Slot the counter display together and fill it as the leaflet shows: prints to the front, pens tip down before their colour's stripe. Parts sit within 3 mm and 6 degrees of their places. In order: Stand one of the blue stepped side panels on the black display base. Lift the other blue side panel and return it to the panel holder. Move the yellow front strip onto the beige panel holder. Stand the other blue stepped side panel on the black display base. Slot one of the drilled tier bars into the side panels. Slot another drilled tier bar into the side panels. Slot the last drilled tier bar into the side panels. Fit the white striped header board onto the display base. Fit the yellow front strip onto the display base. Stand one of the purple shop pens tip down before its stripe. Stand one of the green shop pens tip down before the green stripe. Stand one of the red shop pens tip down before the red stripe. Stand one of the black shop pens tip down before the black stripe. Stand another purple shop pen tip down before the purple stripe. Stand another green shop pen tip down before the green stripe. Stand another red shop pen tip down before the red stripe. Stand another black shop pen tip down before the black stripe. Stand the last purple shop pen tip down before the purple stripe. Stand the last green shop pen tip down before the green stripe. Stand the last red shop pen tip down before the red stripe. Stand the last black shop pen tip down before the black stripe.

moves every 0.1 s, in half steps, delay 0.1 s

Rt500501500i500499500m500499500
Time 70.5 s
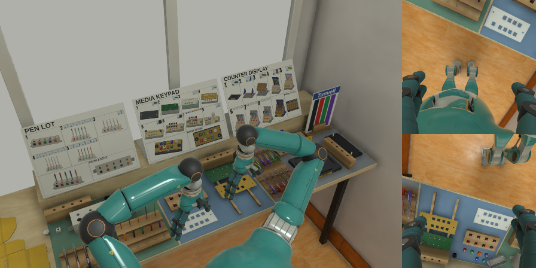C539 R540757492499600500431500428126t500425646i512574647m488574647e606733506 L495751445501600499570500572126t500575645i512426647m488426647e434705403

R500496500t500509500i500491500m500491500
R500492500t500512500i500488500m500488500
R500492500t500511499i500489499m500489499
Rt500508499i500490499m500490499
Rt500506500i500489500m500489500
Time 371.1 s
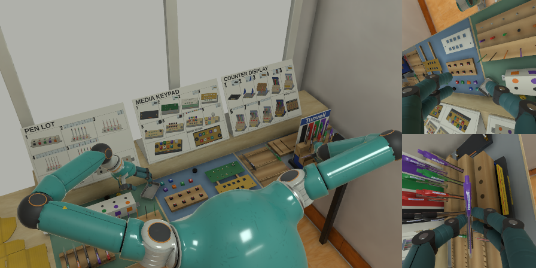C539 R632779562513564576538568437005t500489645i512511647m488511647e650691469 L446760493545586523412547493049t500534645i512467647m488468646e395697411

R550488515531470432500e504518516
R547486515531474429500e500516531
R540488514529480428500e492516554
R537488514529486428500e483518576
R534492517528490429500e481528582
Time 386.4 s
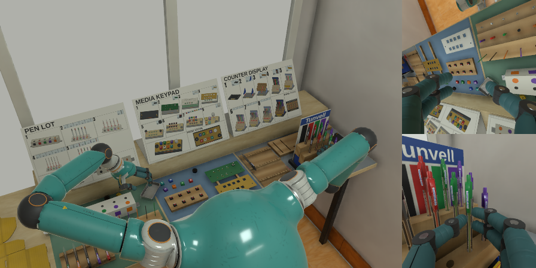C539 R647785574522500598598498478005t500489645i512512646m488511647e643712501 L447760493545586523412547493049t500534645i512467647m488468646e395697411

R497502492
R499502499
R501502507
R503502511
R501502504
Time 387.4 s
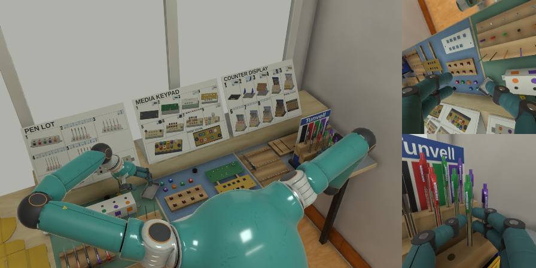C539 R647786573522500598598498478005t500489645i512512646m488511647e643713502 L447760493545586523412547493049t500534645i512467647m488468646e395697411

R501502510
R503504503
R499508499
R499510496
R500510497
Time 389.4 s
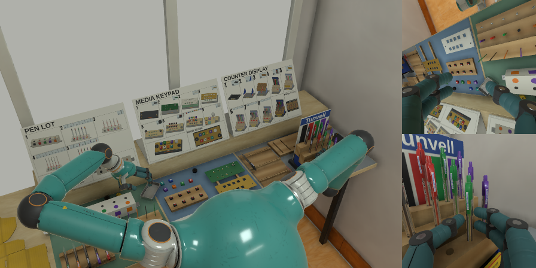C539 R647789574522500598598498478013t500484646i512515646m488515647e642716503 L447760493545586523412547493049t500534645i512467647m488468646e395697411

R491500460
R490498453496502510500
R490496459492506525500
R491496477489512545500
R494494494486520562500
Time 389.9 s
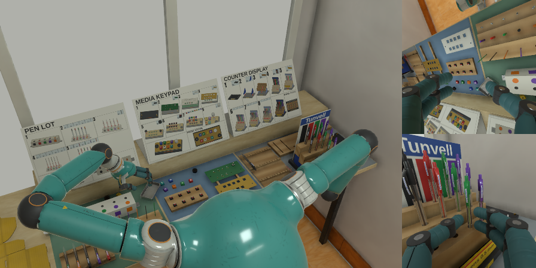C539 R645789565524505597597506476014t500483645i512515646m488515647e644712499 L447760493545586523412547493049t500534645i512467647m488468646e395697411

R493492501485528572500
R493492501485532572500
R489490500486536568500
R482490499488540567500
R476490496490544564500
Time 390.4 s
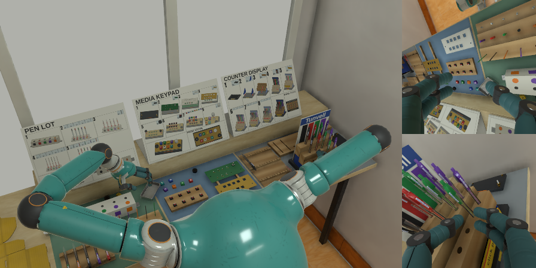C539 R644788564534534588571552452014t500483645i512515646m488515647e647699489 L447760493545586523412547493049t500534645i512467647m488468646e395697411

R473490493490550561500
R466492489490554558500
R459492487492558554500
R452496486490562550500
R445502485492564545500
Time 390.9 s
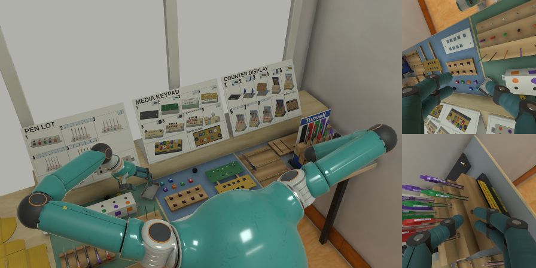C539 R634785561541566562496570428014t500483645i512515646m488515647e648696484 L447760493545586523412547493049t500534645i512467647m488468646e395697411

R438512486492566540500
R432524492493568535500
R435538503493560527500
R442550513494548520500
R458552517496534513500e459526561
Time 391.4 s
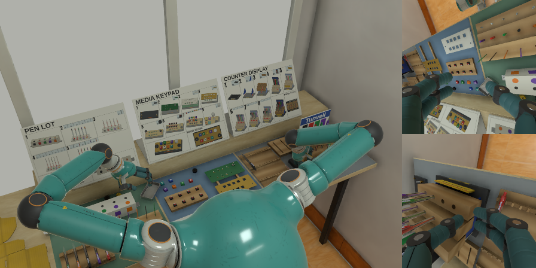C539 R617790558542585531433552447014t500483645i512515646m488515647e642702499 L447760493545587523412547493049t500534645i512467647m488468646e395697411

R472544517497522508500
R483524511499512504500
hold
hold
hold
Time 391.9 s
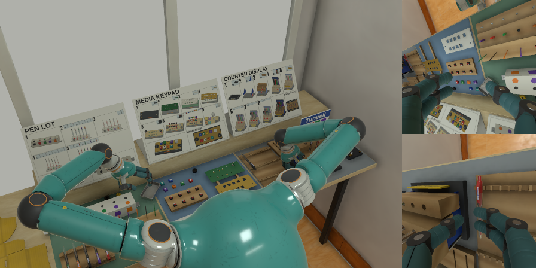C539 R610800561541589520420545460014t500483645i512515646m488515647e635707509 L447760493545587523412547493049t500534645i512467647m488468646e395697411

hold
R500520500
R501538499
R501544499
R501540499
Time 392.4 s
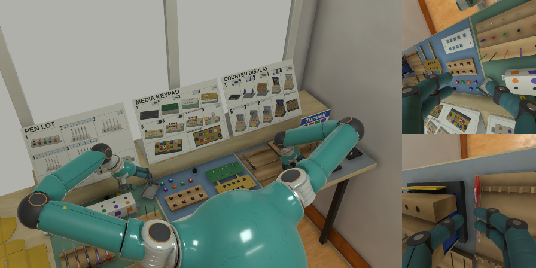C539 R610804560541589520420545460014t500483645i512515646m488515647e634708511 L447760493545586523412547493049t500534645i512467647m488468646e395697411

R500534500
R500526500
R499514499
R500504500
hold
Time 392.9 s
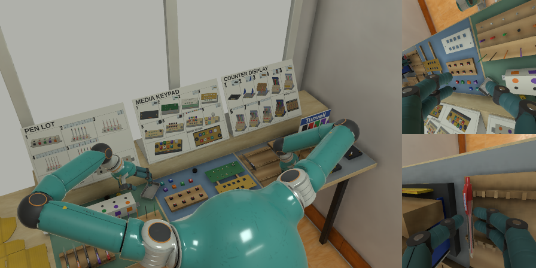C539 R610812560541589520420545460014t500483645i512515646m488515647e632712513 L447760493545586523412547493049t500534645i512467647m488468646e395697411

hold
Rt500503500i500497500m500495499
Rt500504500i500496500m500494499
Rt500504500i500496500
Rt500504500i500496500m500501500
Rt500499500i500500501m500499500
Rt500503499i500498499m500496499
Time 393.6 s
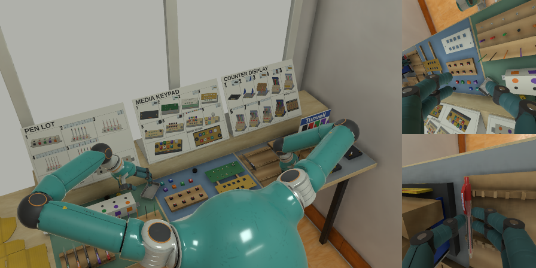C539 R610812560541589520420545460008t500487645i512512647m488512647e632712513 L446760493545586523412547493049t500534645i512467647m488468646e395697411

Rt500506497i500494497m500493497
Rt500509496i500492497m500492497
R501498501i500494497
R500482500i500494498
R501462499501500499500
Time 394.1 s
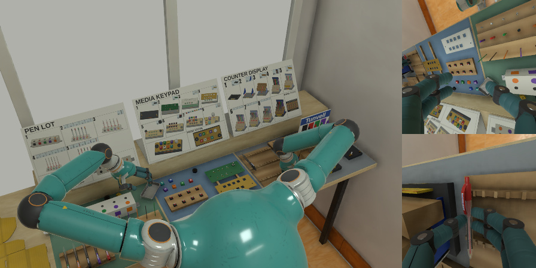C539 R610812560541589520420545460005t500488645i512511646m488511646e632712513 L447760493545586523412547493049t500534645i512467647m488468646e395697411

R503444497501496499500
R508428494500490497500
R521408493503476492500
R534396494504460484500
R548404500506446477500
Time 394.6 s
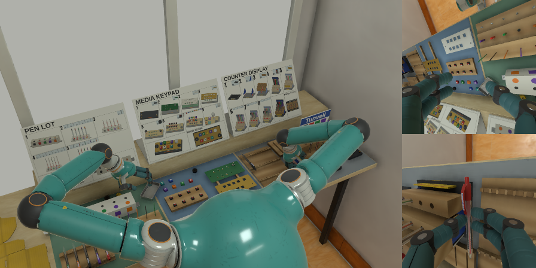C539 R612797560541588524424547456005t500488645i512511646m488511646e639704504 L447760493545586523412547493049t500534645i512467647m488468646e395697411

R558422507504436470500
R558444510505434463500
R554462511508436458500e525484432
R547474510507438453500
R540482508507440450500
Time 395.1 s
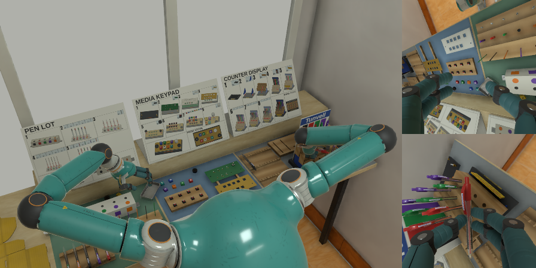C539 R627774562542571556480567429005t500488645i512511646m488510646e649696483 L447760493545586523412547493049t500534645i512467647m488468646e395697411

R534490503508444446500
R525492500510448442500
R520498497510452439500
R517500497512454436500
R510504496514458435500
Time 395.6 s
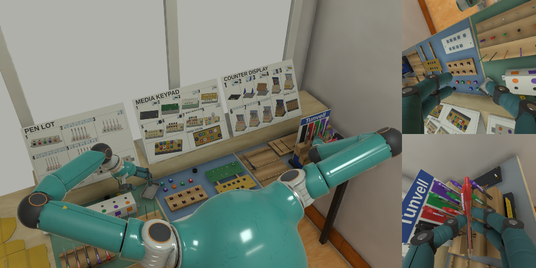C539 R635771563538547579546565439005t500488645i512511646m488510646e649692476 L447760493545586523412547493049t500534645i512467647m488468646e395696411

R504506493514464432500
R501508493517470429500
R500512497518474431500
R500516508515480442500
R503520523512488456500
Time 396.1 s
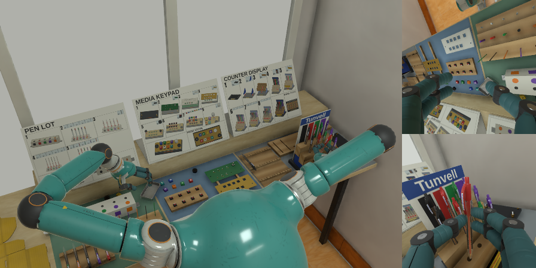C539 R637772562526510596594518472005t500488645i512511646m488510646e648698487 L446760493545586523412547493049t500534645i512467647m488468646e395696411

R507522535507494476500
R510520541
R507512527
hold
hold
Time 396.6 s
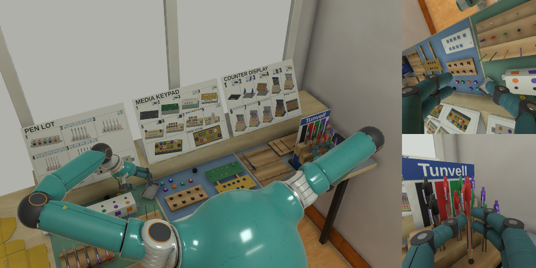C539 R639777570521500598598499479005t500488645i512511646m488510646e645707496 L447760493545587523412547493049t500534645i512467647m488468646e395696411

hold
hold
R499504499501500499500
R499508496
R499510496501500499500
R501510499
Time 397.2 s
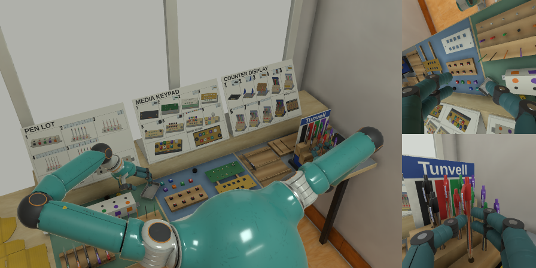C539 R639778569521499598598499479005t500488645i512511646m488510646e645708496 L447760493545586523412547493049t500534645i512467647m488468646e395696411

R500512500
R500512500
R501512501
R501510501
R500510503
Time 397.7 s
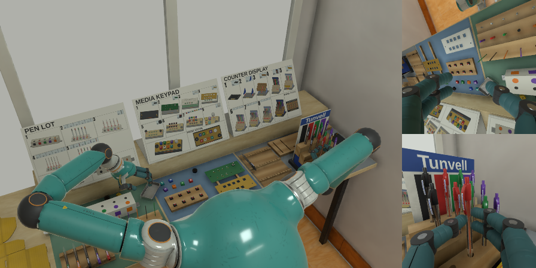C539 R639781569521498598598499478005t500488645i512511646m488510646e645710498 L447760493545586523412547493049t500534645i512467647m488468646e395696411

R501510504
R501510504
R500510503e490508516
R499508499e493506510
R497502494
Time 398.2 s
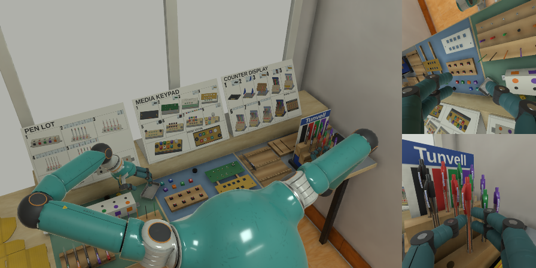C539 R639784570522499598598499478005t500488645i512511646m488510646e643713501 L447760493545587523412547493049t500534645i512467647m488468646e395696411

R497504489
R497498494
R501504501
R503504508
R501502510
